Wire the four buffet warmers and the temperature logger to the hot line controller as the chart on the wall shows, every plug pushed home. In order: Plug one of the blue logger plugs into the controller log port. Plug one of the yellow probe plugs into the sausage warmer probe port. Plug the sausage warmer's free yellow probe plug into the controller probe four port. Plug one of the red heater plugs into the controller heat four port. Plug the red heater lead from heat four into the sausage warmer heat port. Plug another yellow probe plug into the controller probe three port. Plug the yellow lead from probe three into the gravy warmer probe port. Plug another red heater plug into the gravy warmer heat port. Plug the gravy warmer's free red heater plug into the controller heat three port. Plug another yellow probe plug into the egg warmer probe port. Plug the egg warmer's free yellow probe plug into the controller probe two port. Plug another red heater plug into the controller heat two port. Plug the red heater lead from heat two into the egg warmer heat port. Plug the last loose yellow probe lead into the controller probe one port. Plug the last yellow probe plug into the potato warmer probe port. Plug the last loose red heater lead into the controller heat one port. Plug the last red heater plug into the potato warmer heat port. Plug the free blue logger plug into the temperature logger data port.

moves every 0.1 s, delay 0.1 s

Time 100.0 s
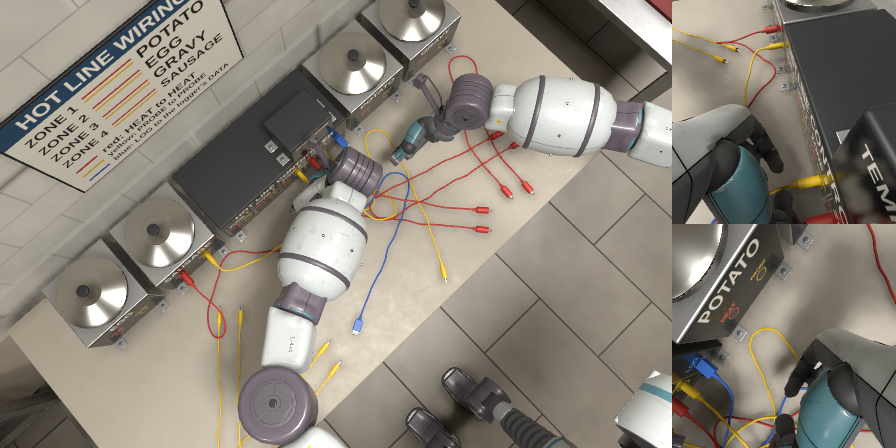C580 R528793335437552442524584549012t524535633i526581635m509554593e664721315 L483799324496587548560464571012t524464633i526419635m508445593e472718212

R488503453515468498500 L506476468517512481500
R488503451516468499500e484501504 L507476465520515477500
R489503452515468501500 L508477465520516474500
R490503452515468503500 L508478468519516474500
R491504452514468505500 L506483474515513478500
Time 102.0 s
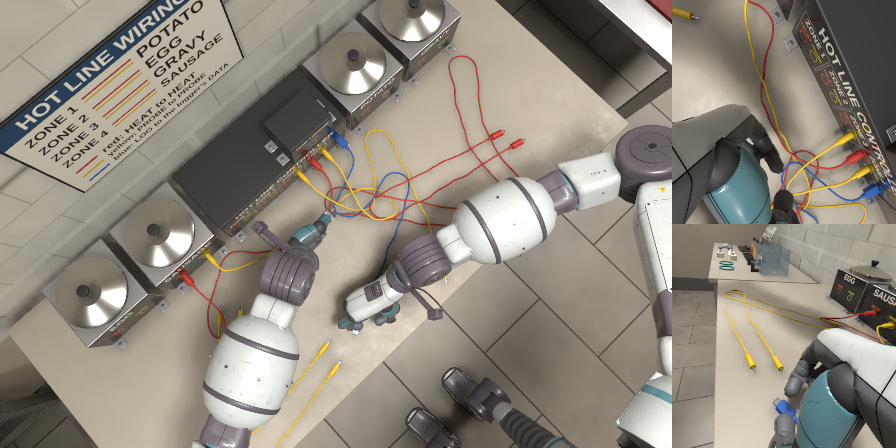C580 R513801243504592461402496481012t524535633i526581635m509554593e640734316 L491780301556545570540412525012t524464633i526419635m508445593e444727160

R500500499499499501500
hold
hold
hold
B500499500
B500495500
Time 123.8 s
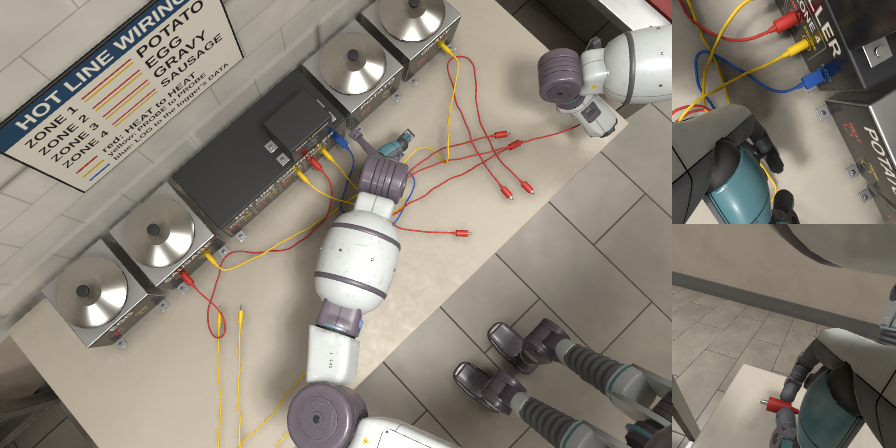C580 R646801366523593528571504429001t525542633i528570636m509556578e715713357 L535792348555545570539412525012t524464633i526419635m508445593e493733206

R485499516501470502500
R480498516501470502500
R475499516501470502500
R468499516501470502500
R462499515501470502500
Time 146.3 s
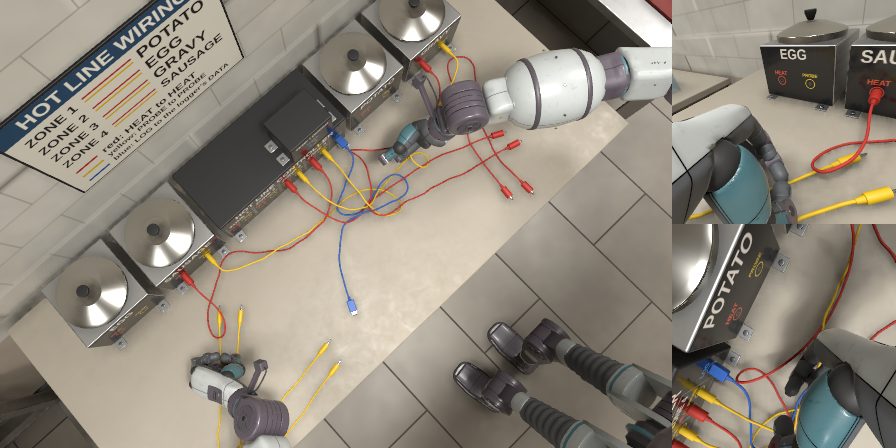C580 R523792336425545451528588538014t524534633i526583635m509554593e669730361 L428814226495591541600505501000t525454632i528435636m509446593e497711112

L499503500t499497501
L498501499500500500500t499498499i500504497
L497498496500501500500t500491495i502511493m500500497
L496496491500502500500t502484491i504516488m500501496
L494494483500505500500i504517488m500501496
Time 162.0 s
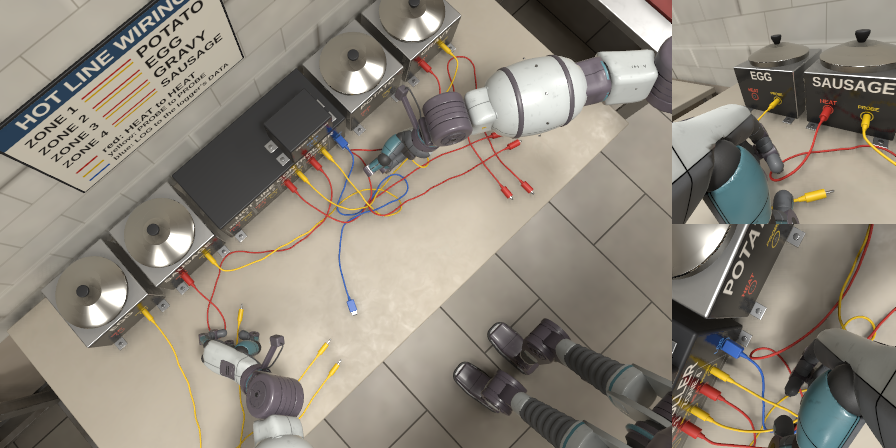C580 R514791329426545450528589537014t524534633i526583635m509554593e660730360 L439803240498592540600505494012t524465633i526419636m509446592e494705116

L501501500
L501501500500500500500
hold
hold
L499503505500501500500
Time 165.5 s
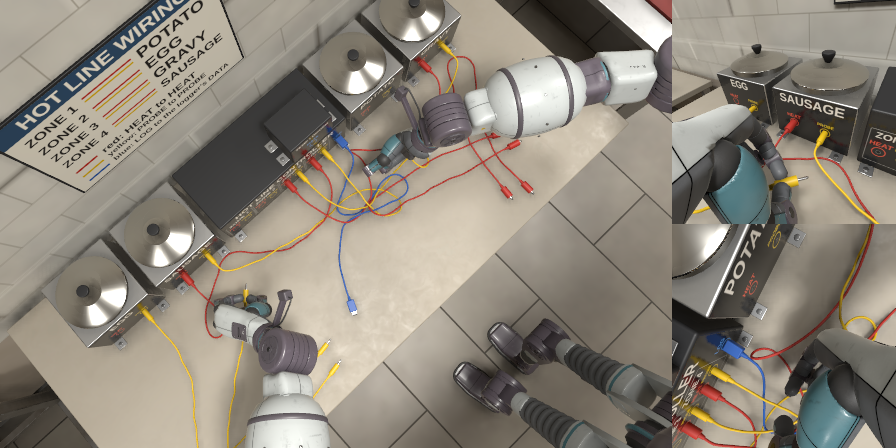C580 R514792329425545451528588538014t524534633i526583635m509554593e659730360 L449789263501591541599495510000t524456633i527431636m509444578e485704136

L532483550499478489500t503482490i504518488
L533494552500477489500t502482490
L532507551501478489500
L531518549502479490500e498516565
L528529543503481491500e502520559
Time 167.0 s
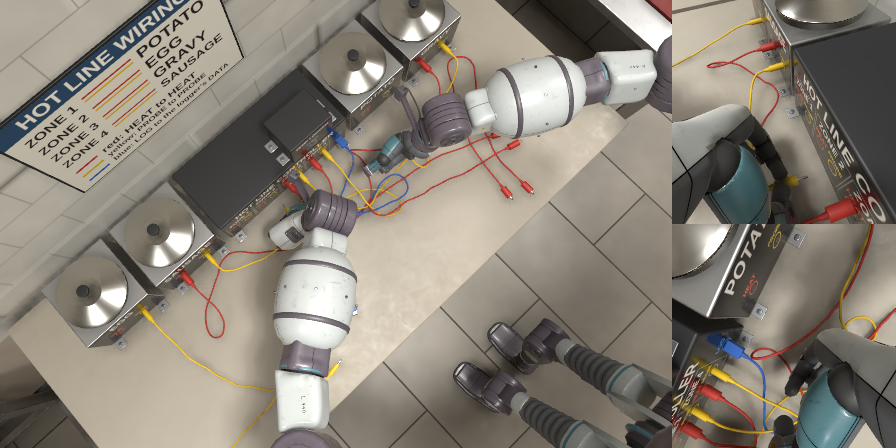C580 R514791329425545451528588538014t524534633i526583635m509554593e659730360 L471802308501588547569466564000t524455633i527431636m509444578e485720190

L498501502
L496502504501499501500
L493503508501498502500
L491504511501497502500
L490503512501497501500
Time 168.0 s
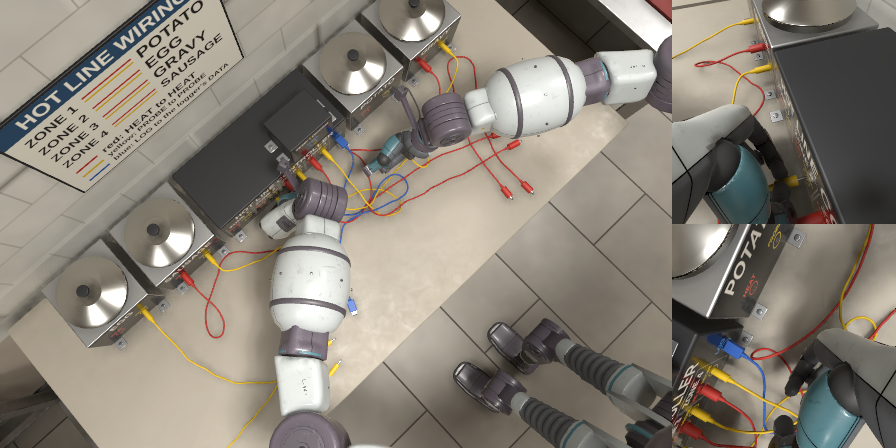C580 R514792329425545451528588538014t524534633i526583635m509554593e659730360 L465804315497588548567466566000t524456633i528431636m509444578e487721196

L496500504t502489495i502512493
L497500504500498500500t502487494i502513492
L497500504500498500500t503486493i503515491
L497499504500498500500t504484492i504516490
L496499505t504482490i504518488
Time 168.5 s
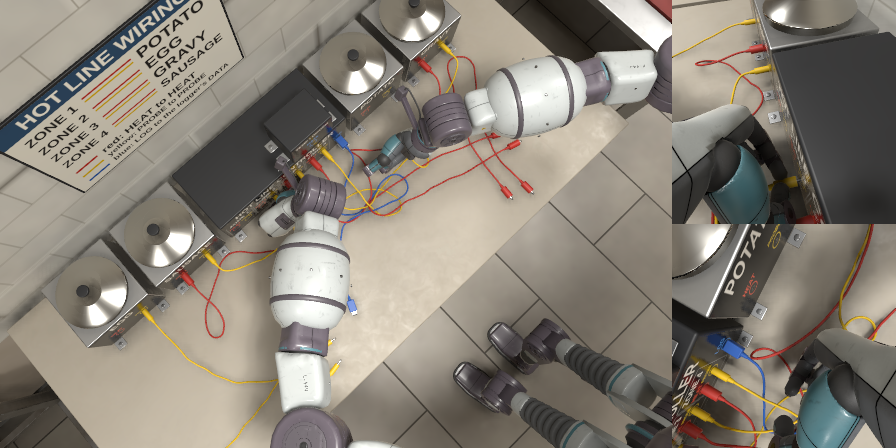C580 R514791329425545451528588538014t524534633i526583635m509554593e659730360 L463804316495587549565466568000t523455633i527431636m509445578e487721198

L495500505500499500500
L495500506500499500500t505482491
L494500506500498500500
L494500506
hold
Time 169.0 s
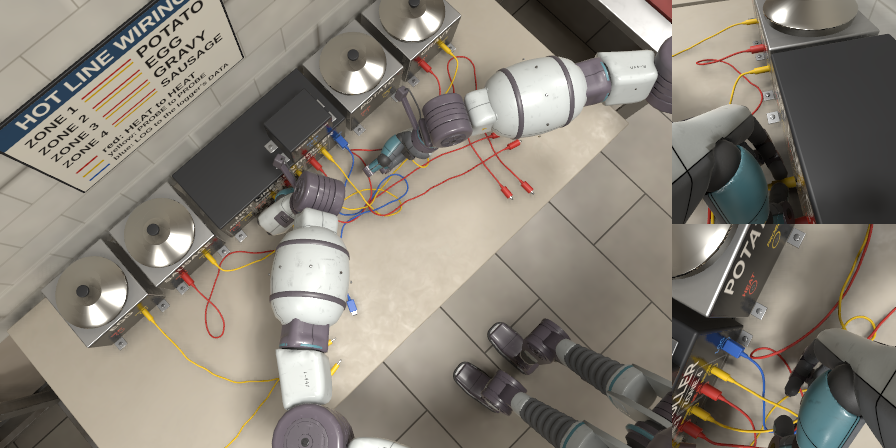C580 R514791329425545451528588538014t524534633i526583635m509554593e659730360 L462803317494587549564466569000t522455633i527431636m509445578e488721200

L496499504
hold
hold
R507500507 L496500503t505488494i503513492
R517498515 Lt501496499i501504498
R532496528e534488506 L497500502t500501500i499500500
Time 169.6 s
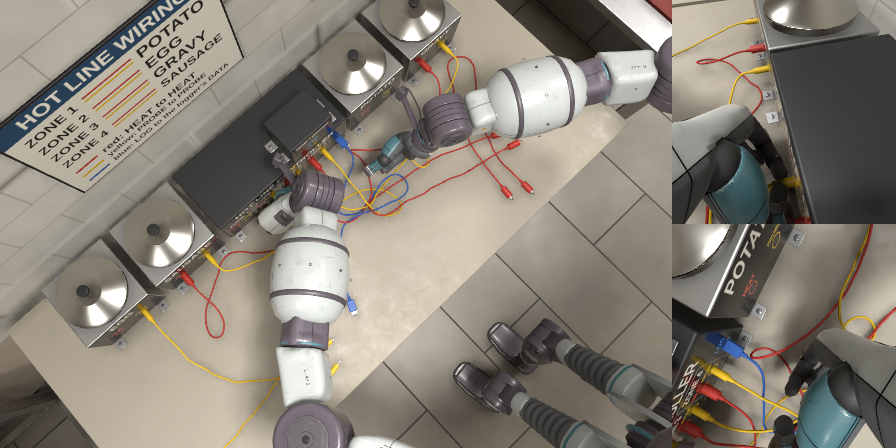C580 R515791330425545451528588538014t524534633i526583635m509554593e660730360 L462804317494587549563466569000t522455633i528431636m509445578e488722200

R543494537e545484506 L499500501i498499500
R552491544e553482505 L502500499t500501500i499499500
R555491545 L504499497t501501500i500498500
R556491546 L504494493t500504500i499496500
R556490546 L506488491500499500500t501502500i500498499m500500502
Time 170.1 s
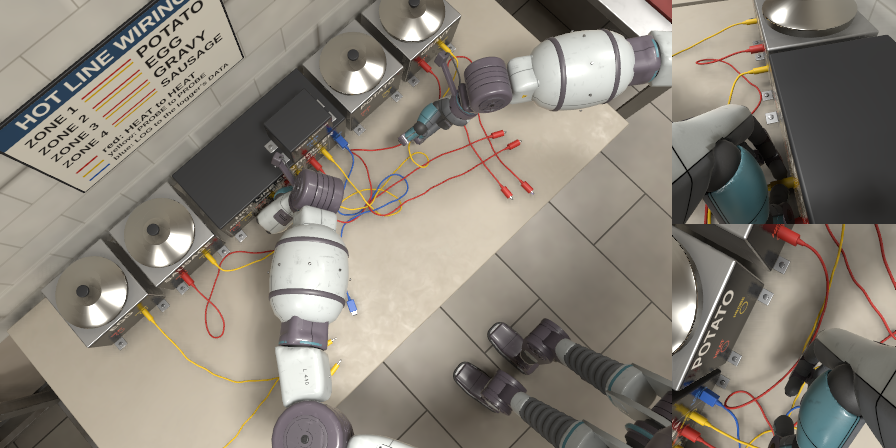C580 R539788350425545451529588537014t524534633i526583635m509554593e689721362 L463803317494587549563466569000t522457633i527428637m509445578e487721199

R556489546 L514485491499494501500t500504500i499495499m500501504
R556490546e545480494 L527487495498488501500t501506500i499493499m500500507
R556491546 L543492504497479502500t502510502i499491499m500500507
R555491547 L555497512496471502500t502506501m500500508
R554492546 L564502518495466502500t501502500i500497500m500501506e525511563
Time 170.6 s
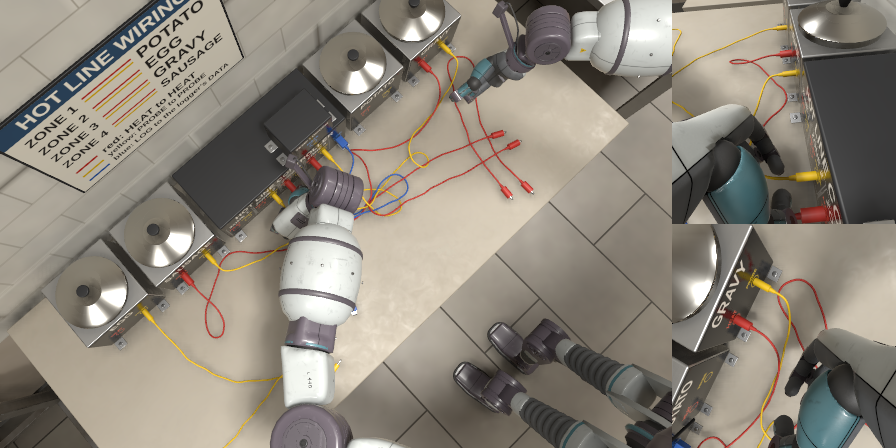C580 R565783371425545451528588538014t524534633i526583635m509554593e708713359 L472797314484588546552468579011t523465633i526420635m509445585e488720202

R550492542 L566502519494464501500m500501505e529496571
R538493532 L566502520494463501500e531481574
R524494521 L565501519493463500500e535474572
R511499509 L565503518493463499500e538475568
R503499504500500499500 L563500519494464498500e541474562
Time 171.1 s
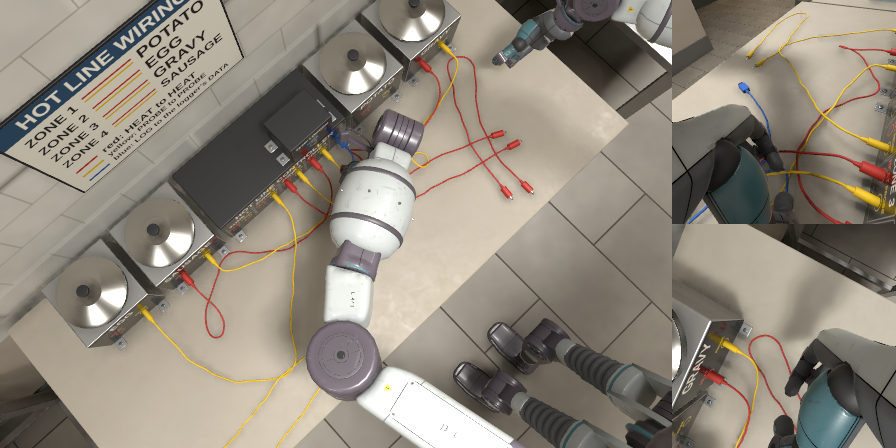C580 R587779389425545451528588537014t524534633i526583635m509554593e722708355 L504798321460589521497476597014t524467633i526417635m509446592e502718234

R500500500 L563501519494464497500e542487552
L562500519495463497500e540505540
L562503518495463496500e536524529
L561502518496463495500e532529521
L560503517496464495500e527527515
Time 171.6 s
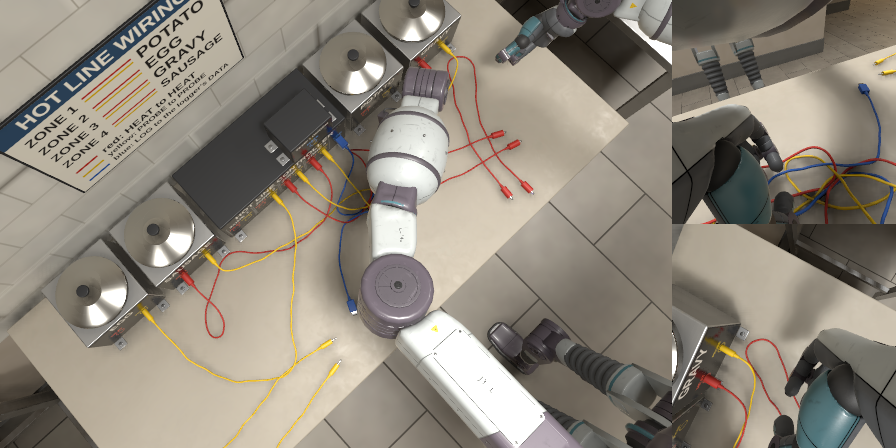C580 R588779390426545451529588537014t524534633i526583635m509554593e722708355 L535799329460591486438485577014t524467633i526417635m509446593e522715258

L560502517497464495500e521522509
L561503516498464495500e512516504
L560502516498463494500e504513498
L560502515499463493500e497517491
L559503515500463493500
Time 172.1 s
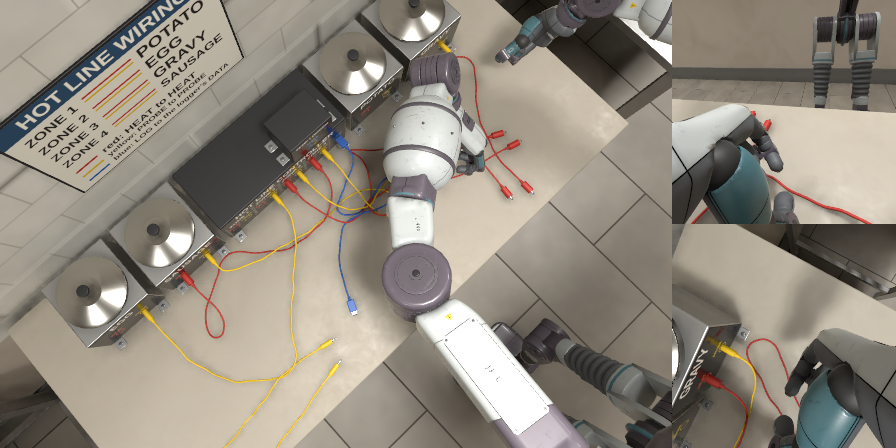C580 R588779390426545451529588537014t524534633i526583635m509554593e722707355 L567800336484591462404494526014t524467633i526417635m509446593e532725262

L558502515501463493500
L559502514502463493500
L557502512503464494500
L553501511503467494500
L542501508503474495500
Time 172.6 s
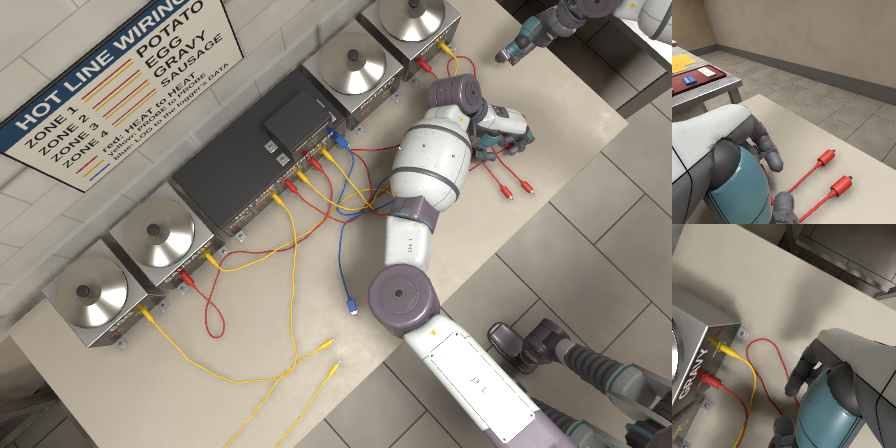C580 R588779390426545451529588537014t524534633i526583635m509554593e722707355 L598801343516591463406502465014t524467633i526417635m509446593e526735254

L528501506503482496500
L514500503502490497500
L505501501
hold
hold
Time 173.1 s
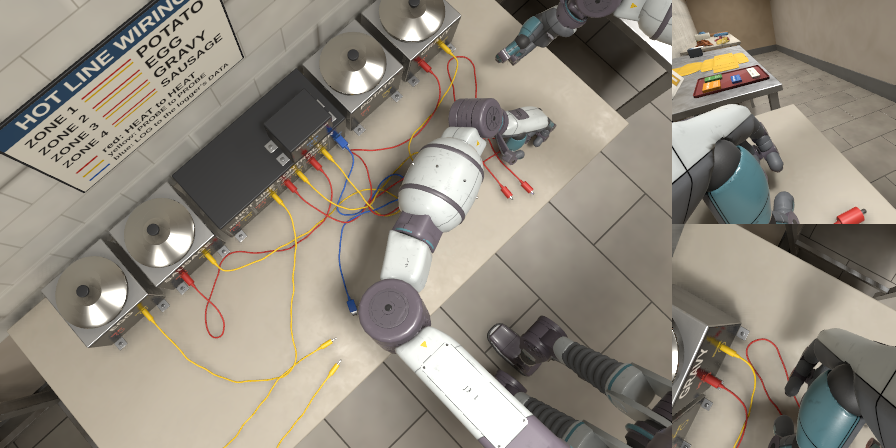C580 R588779390426545451529588537014t524534633i526583635m509554593e722707355 L611801346530591471420508441014t524467633i526417635m509446593e523739249

hold
B500504500
B501511500
B502520500
B502527500
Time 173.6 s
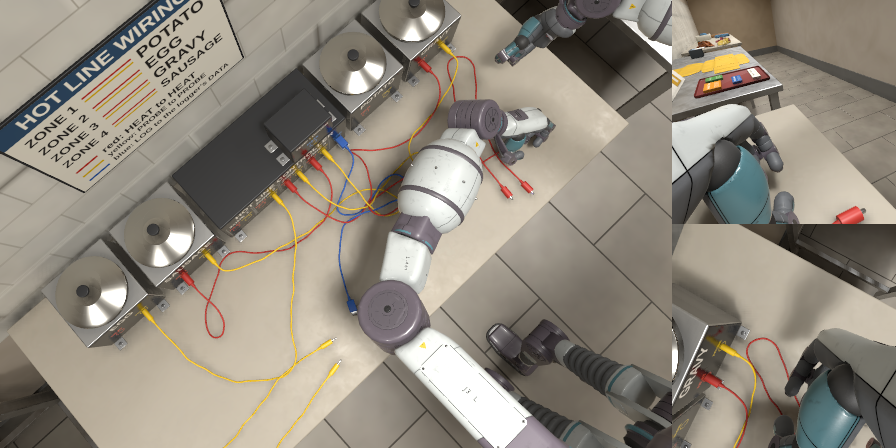C580 R587779390426545450529588537014t524534633i526583635m509554593e721707354 L610801345530591471420508441014t524467633i526417635m509446593e522739247

B502531500
B502533500
B503533500
B502531500
B502526500
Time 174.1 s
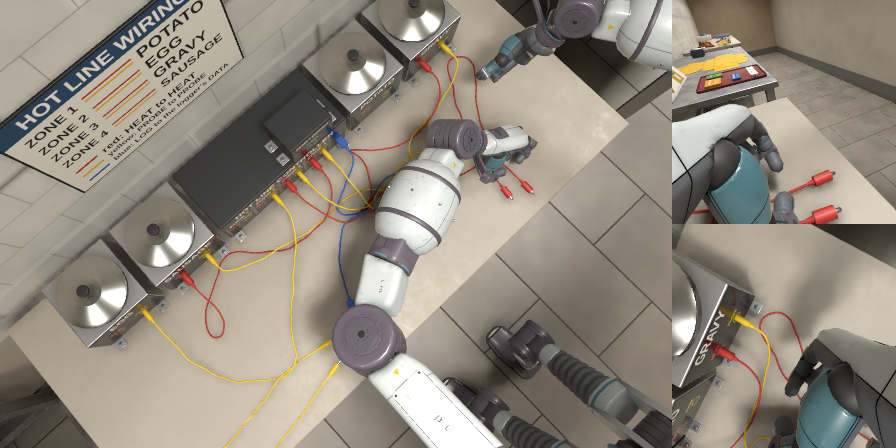C580 R575779379426545451529588537014t524534633i526583635m509554593e710707343 L599801334531591472420509441014t524467633i526417635m509446593e511739237

B501519500
B501511500
hold
hold
hold
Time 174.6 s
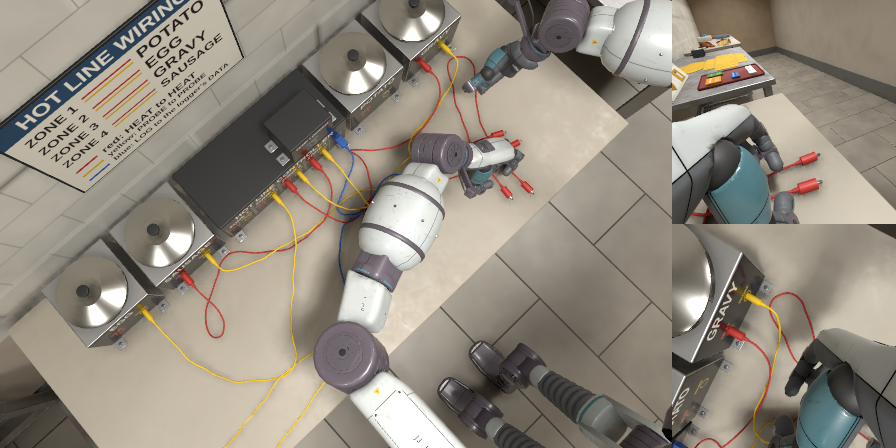C580 R568779372426546451529588537014t524534633i526583635m509554593e703707337 L592801328531591472420509441014t524467633i526417635m509446593e504739231

hold
hold
hold
hold
hold
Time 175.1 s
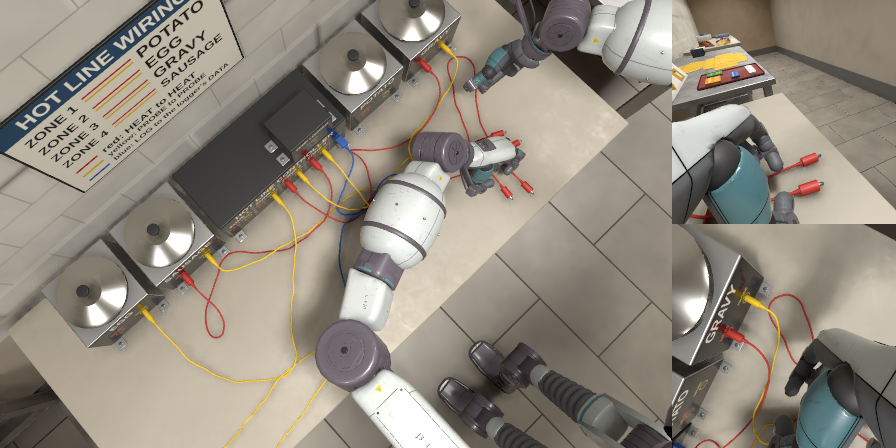C580 R569779373426545451529588537014t524534633i526583635m509554593e703707338 L592801328531591472420509441014t524467633i526417635m509446593e504739231

hold
hold
L502503498
L505506496501500499500
L510512494502500498500
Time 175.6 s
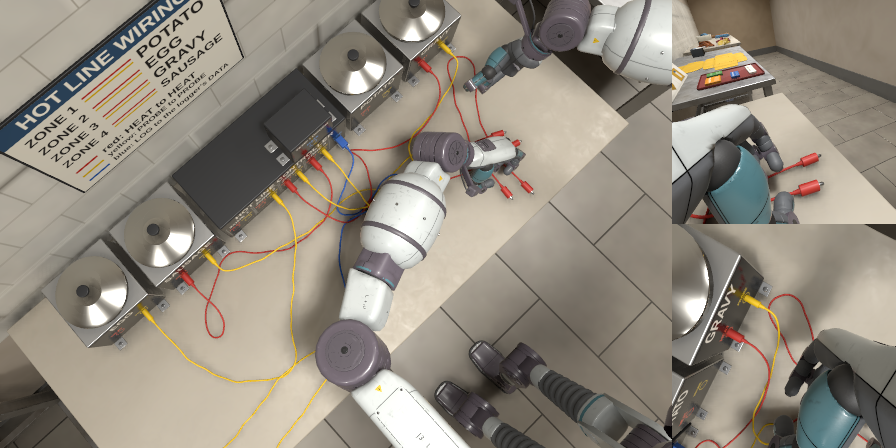C580 R569779373426545451529588537014t524534633i526583635m509554593e703707338 L593801328531591472420509441014t524467633i526417635m509446593e504739231

L514516492503500497500
L514519491502501497500
L512519492502501497500t500498500i500502500
L507517496t500495500i500505500
L504515497501500499500
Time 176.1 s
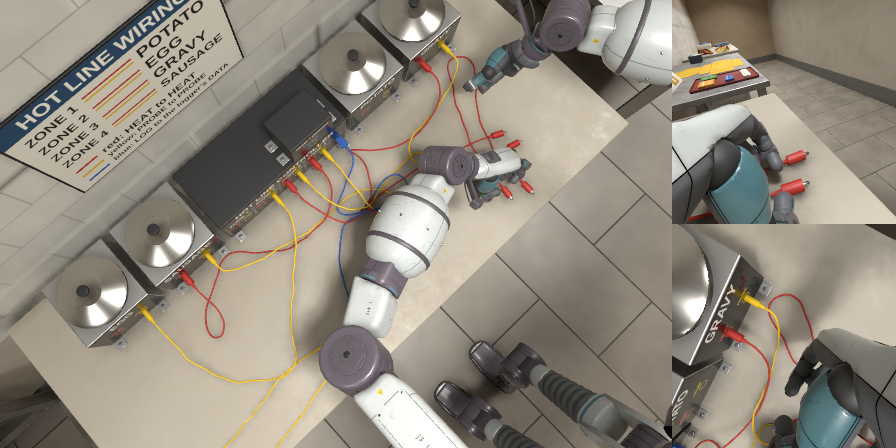C580 R569779373426545451529588537014t524534633i526583635m509554593e703707338 L599810324535590475420515442013t524466633i526418635m509446593e507748227

L501510499i500505500
L500506500
L500506500i500502500
Lt499500501
Lt499499501
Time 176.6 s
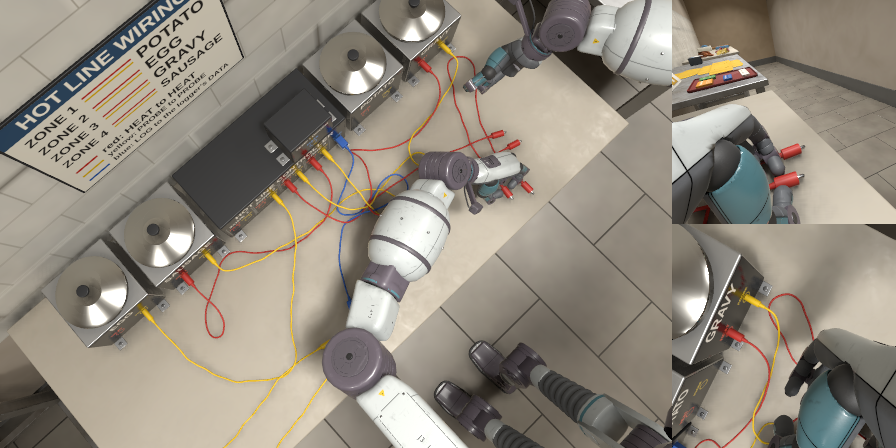C580 R569779373426545451529588537014t524534633i526583635m509554593e703707338 L599813324535590475420515442005t525460632i526424635m509446593e507749227

Lt499502501i500502499
Lt499498500i501505498m500500497
L500504499499500501500t500494499i502508497m500501496
L498505498498500502500t500491497i502511495m500500496
L497505497496500504500t501485494i503515492m500500496
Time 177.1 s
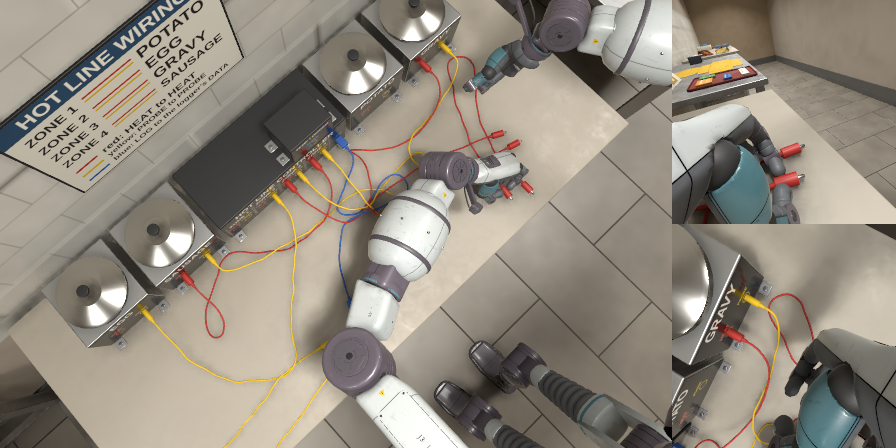C580 R569779373426545451529588537014t524534633i526583635m509554593e703708338 L599813324534591475420514442001t526458631i527428634m509446590e507748227

L496505496495500505500t501486494m500500496
L496505496497500505500t501486494i502516492m500500496
Lm500500496
L497505498499500501500m500500496
hold
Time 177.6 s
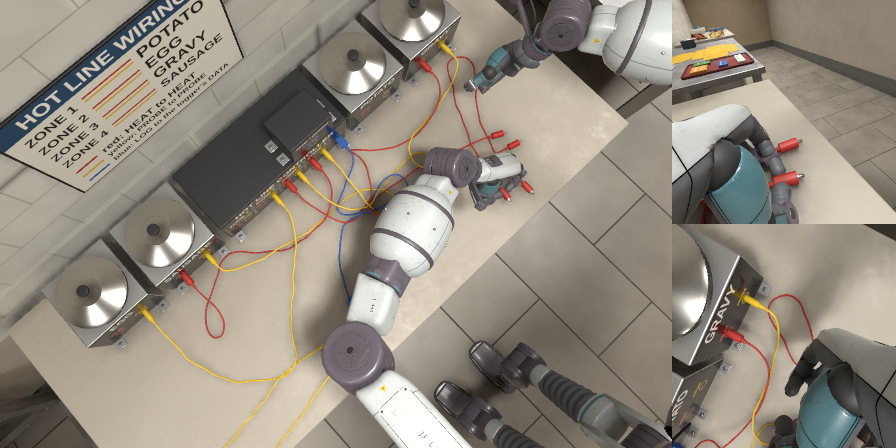C580 R569779373426545451529588537014t524534633i526583635m509554593e704707338 L598813323528591471419506441000t525457631i527428634m509446584e506744230

L498504499m500499497
L498502499
L498497499
R498500499 L497491498t502486493m500499499
R492501494 L491486495500502500500t502487494i503514493
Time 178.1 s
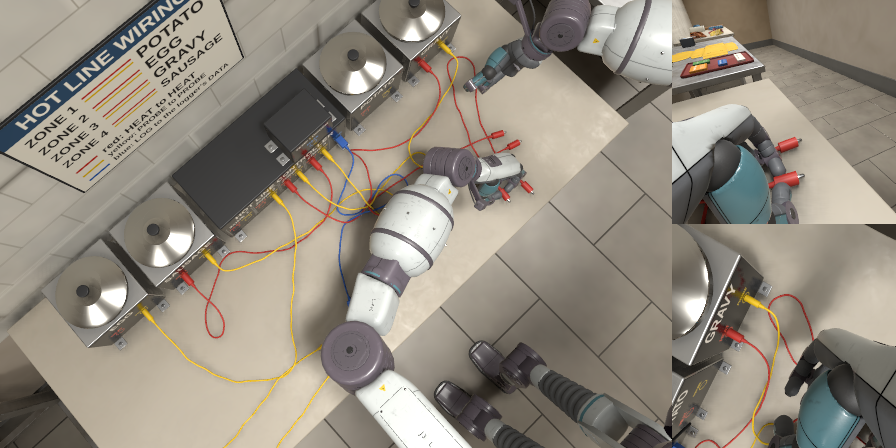C580 R569779373426545451529588537014t524534633i526583635m509554593e703708338 L598813322528591470419505441000t525457632i527428634m509445579e506744230

R484503486 L483484490500505501500t501490496i502510495m500499498
R469507475 L469488481499509501500t500495498i500506497m500499498
R456510465 L458492474499512501500t501494497i500507497m500499499
R447512458 L450495470499514501500t501492496i501508496
R445512455e463515510 L447496468499515502500t502489495i502510495m500500501
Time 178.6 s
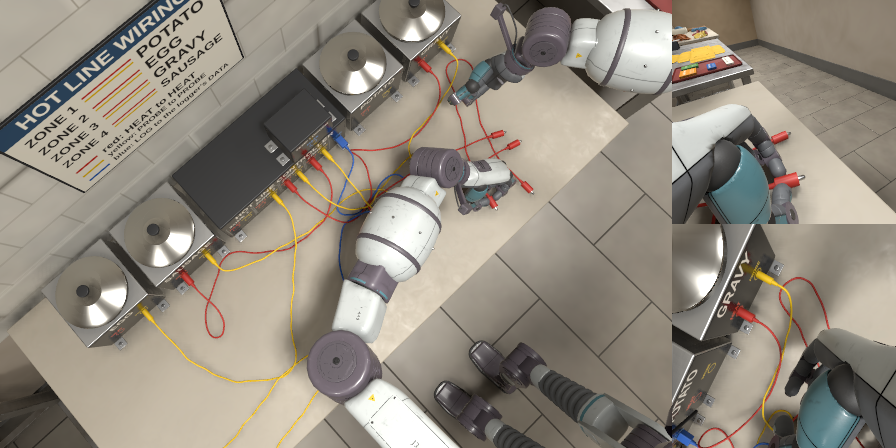C580 R558781364426545450529588537014t524534633i526583635m509554593e697711340 L586807315523592467413504451001t525458632i527429634m509444577e499740225

R445512454e459514509 L447496467498515502500t502488494i503512494
R446511455e456516508 L448496467498515502500t502486493i503513493
R446511455e453518506 L448495468498516502500t502484492i502515492
R446513456e451519504 L448497467498516503500i501515491
R446511457e450517502 L447496469499518503500t502482492i503517491
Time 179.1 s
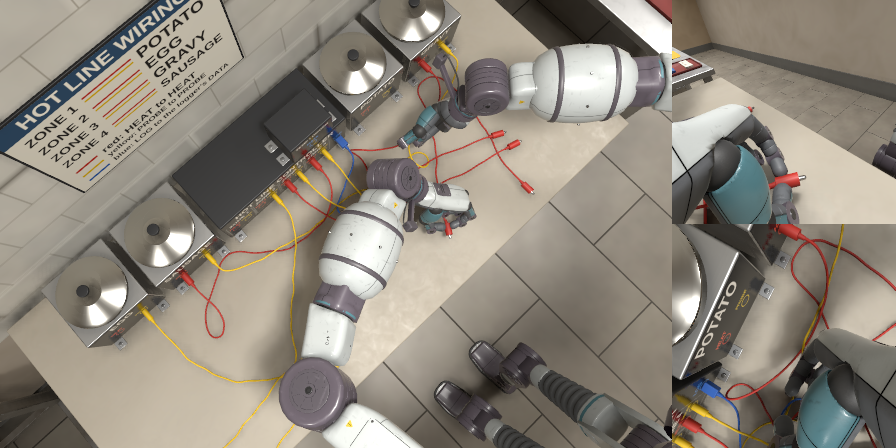C580 R530787341426545450529588537014t524534633i526583635m509554593e675720344 L559805299511592462403501474001t525458632i528429635m509444578e488735214

R451510460e452515500 L446496470499520503500
R463508469 L446497472499522503500
R476505480 L446496474499524504500
R489502491 L446495474499525504500
R497501497 L447496475500526504500
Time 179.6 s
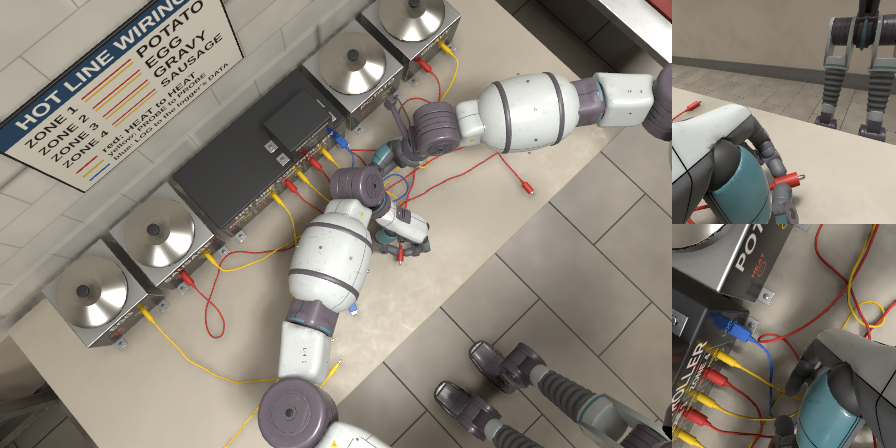C580 R508791324426545450529588537014t524534633i526583635m509554593e654726345 L531803284493592463400496509000t525457633i527429636m509444578e481727208

L447496476500527504500
R500500500500500501500 L448496478501527505500
L450497481501528505500e491478493
L451497483502529504500e490467496
L453496485502530504500e491467495
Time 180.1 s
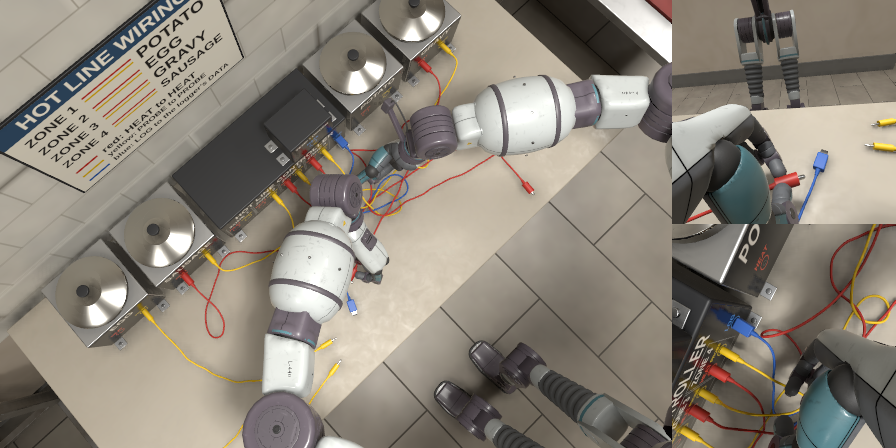C580 R507792323426545451528588537014t524534633i526583635m509554593e654727344 L504802273472592473415490552000t525457633i527429636m509444578e476718203

L454496486502529504500e491473490
L458497489502529503500
R500501499 L461498492503529502500
L464498496503529502500
L465498498504529502500
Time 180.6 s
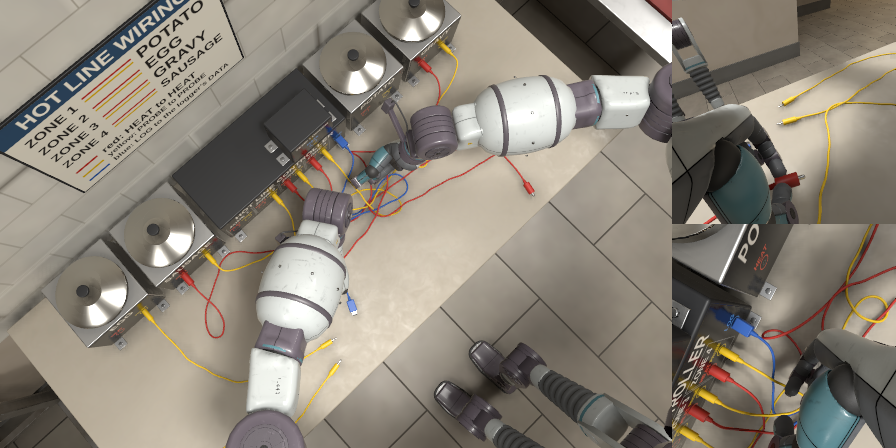C580 R507792323425545451528588537014t524534633i526583635m509554593e654727344 L481800268461592496452483586000t525457633i527429636m509444578e471706197

L469498501504530502500
L472498503504530501500
L476499507504529501500
L478499511504529500500
L483500515504529500500
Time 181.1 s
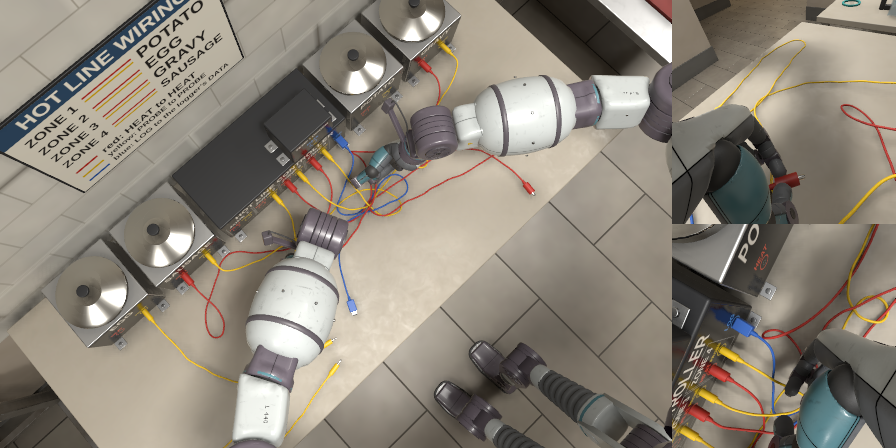C580 R507792323425545451528588537014t524534633i526583635m509554593e654727344 L466799270464591522500476597000t525457633i527429636m509444578e467699188

L488500521504529499500e496497488
L497501530504529499500e499499497
L505502538504529498500
L510501544504529498500
L511504544503527498500
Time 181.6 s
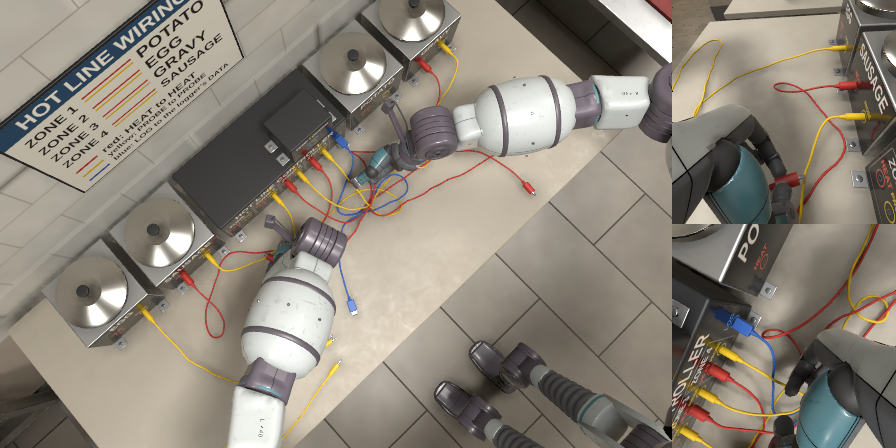C580 R507792323425545451528588537014t524534633i526583635m509554593e654727344 L462800283483590541546470584000t525457633i527429636m509444578e466697185

L505506539502521499500
L498506533502514499500
L494505522502508499500
L493504513
L495502506
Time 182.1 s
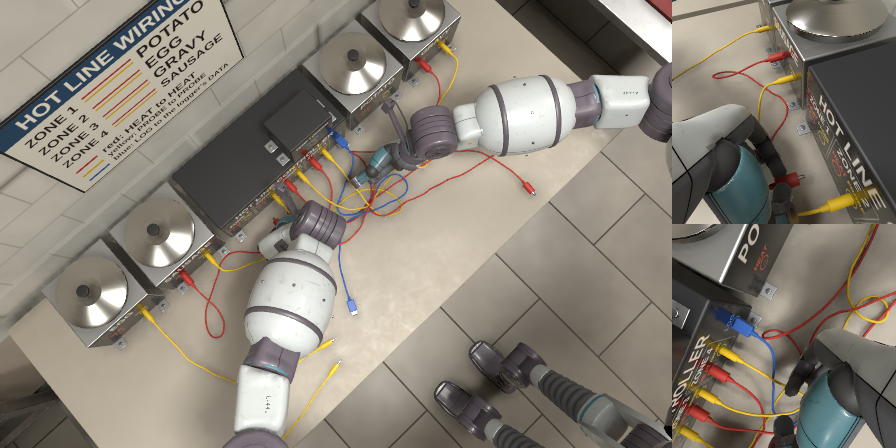C580 R507792323425545451528588537014t524534633i526583635m509554593e654727344 L464802301500589546569466564000t525457633i527429636m509444578e468699192

Lt503486493i503514493
Lt502490495i502510495m500500499
Lt502492496i501508496
Lt501492496
L499500502501499501500m500500501
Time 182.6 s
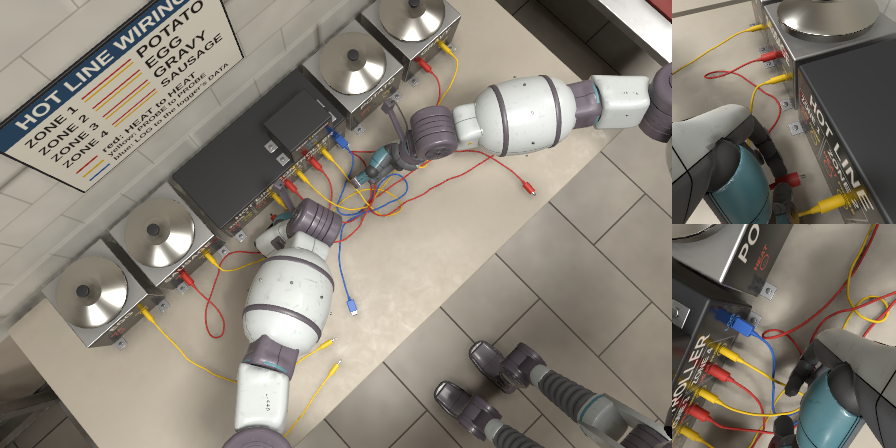C580 R507792323425545451528588537014t524534633i526583635m509554593e654727344 L463803303501588547569466564001t526457633i527429636m509444577e468700193

L496501505502498501500
L494502508502498502500
L491503511501498502500
L490502511501498501500
L491501510
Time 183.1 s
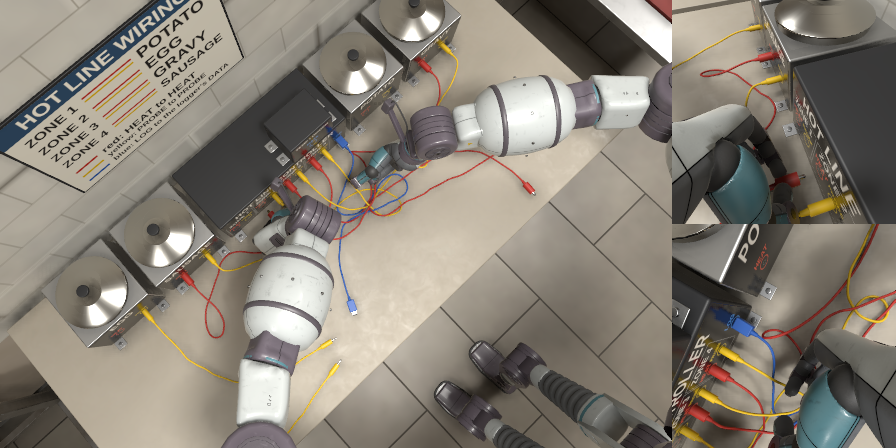C580 R507792323425545451528588537014t524534633i526583635m509554593e654727344 L461803306497587549568466565001t526457633i527429636m509444578e469701195

L493500507
L495499505500498501500
L497499503
L497499504500497500500t502490495i502509495
L496500504t502489494i502511494e502498506
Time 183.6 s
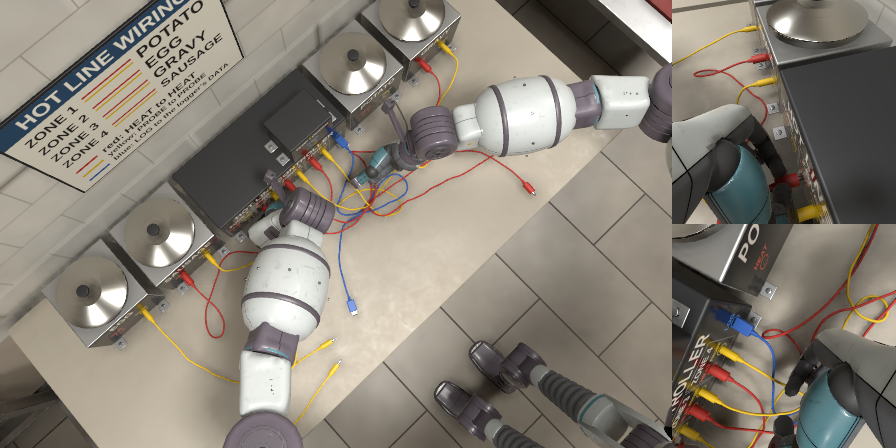C580 R507792323425545451528588537014t524534633i526583635m509554593e654727344 L458804309496587549567466566001t525457633i527429636m509444578e471702198

L496500504500498500500t502487493i502513493
L495500504500498501500t503485492i503514492
L495500505t503483491i503516491
L495500505500499500500t504482491i503517491
L495500506
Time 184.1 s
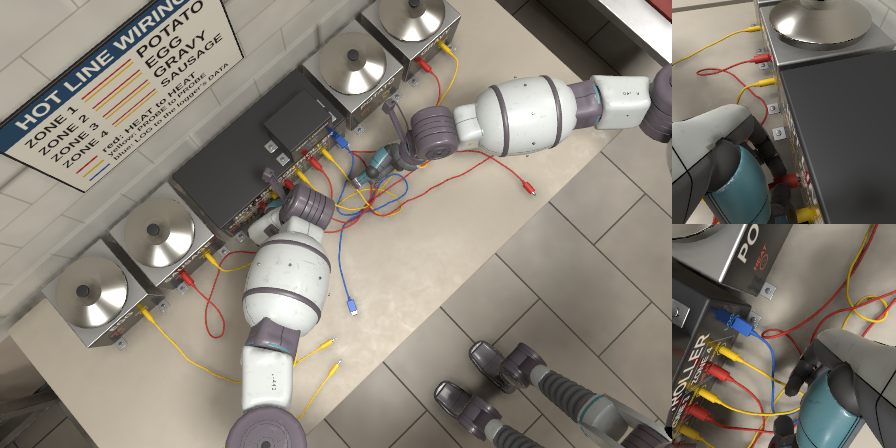C580 R507791323425545451528588537014t524534633i526583635m509554593e654727344 L457804310493587549564466569001t524457632i527428636m509444578e471702200

L494499506500499500500i502518489
L496499507500499500500t507483491i496519487
hold
Li503518489
L498500501
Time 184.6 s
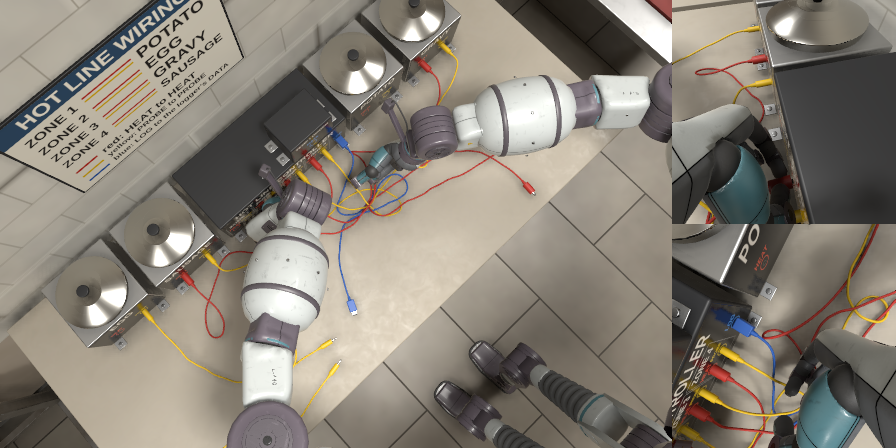C580 R507792323425545451528588537014t524534633i526583635m509554593e654727344 L456803312493587549563466570001t523457633i528428636m509444578e472702202

hold
hold
Lt503489494i502511494
L499500501t500498499i500502499
Lt500501500i500499500
hold
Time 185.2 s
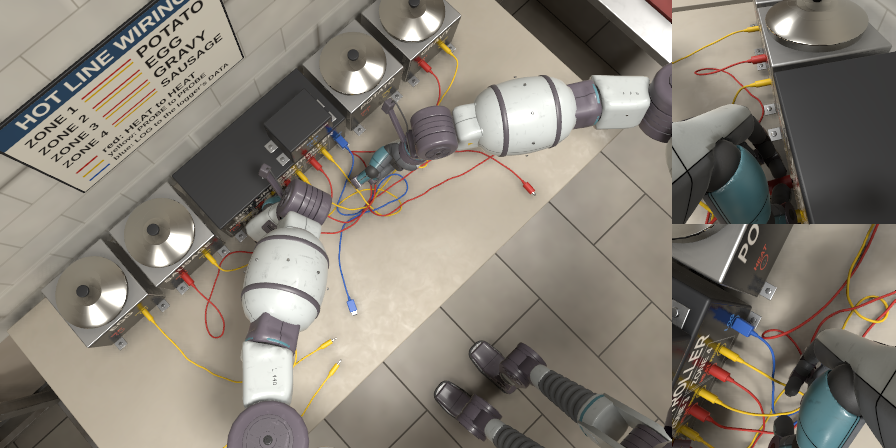C580 R507792323425545451528588537014t524534633i526583635m509554593e654727344 L455803312493587549563466570001t524458633i527428636m509444578e472702202

Lt501501500i500499500
Lt501502500i500499500
Lt500505500i499496500
Lt500508500i499490499m500501506
Lt500508501i499489499m500502509
Lt500504500i499494499m500502509
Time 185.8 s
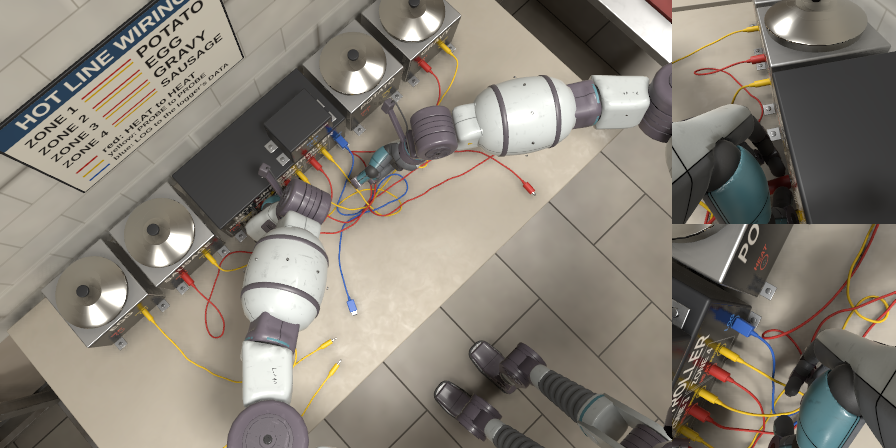C580 R507792323425545451528588537014t524534633i526583635m509554593e654727344 L455803312493587549563466570011t524464633i526420636m509445582e472702202

Li500499500m500500507
Lt500499500m500500505
Li500501500m499500504
L501500500
L501500499m500500501
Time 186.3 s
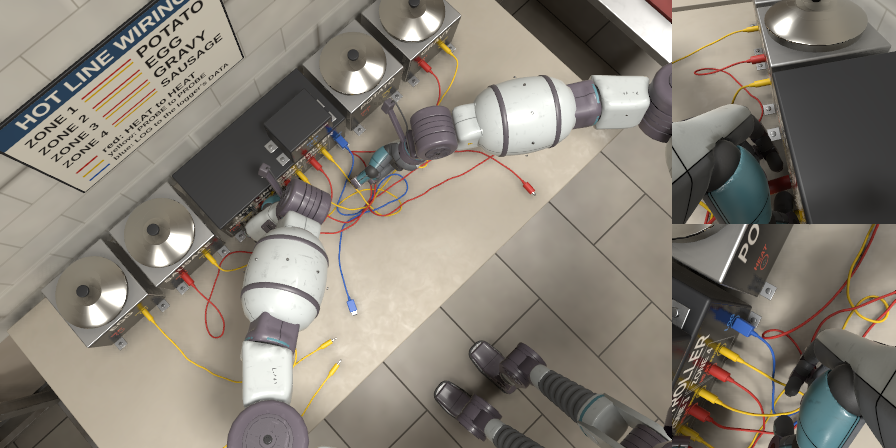C580 R507792323425545451528588537014t524534633i526583635m509554593e654727344 L455803312493587549563466570014t524466633i526417635m509446592e472702202

L502499499
L502495496
L504488492
L504484488
L504484489
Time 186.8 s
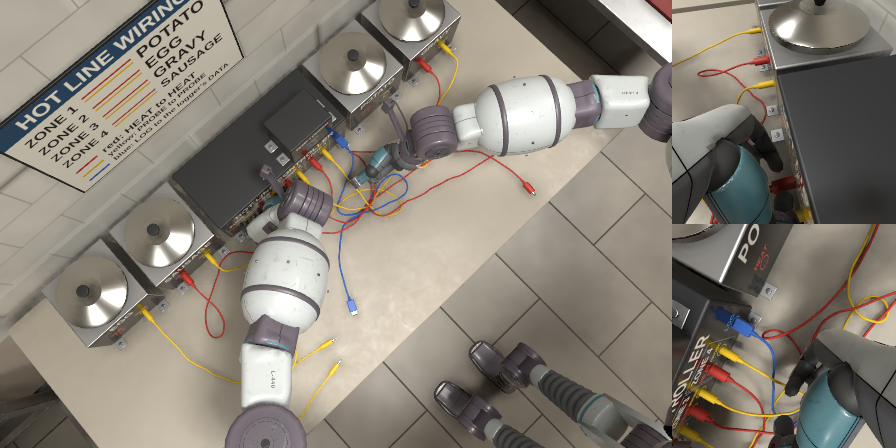C580 R507792323425545451528588537014t524534633i526583635m509554593e654727344 L456801310493587549563466570014t524466633i526417635m509446593e471700200

L502489491
L501494496
hold
hold
hold
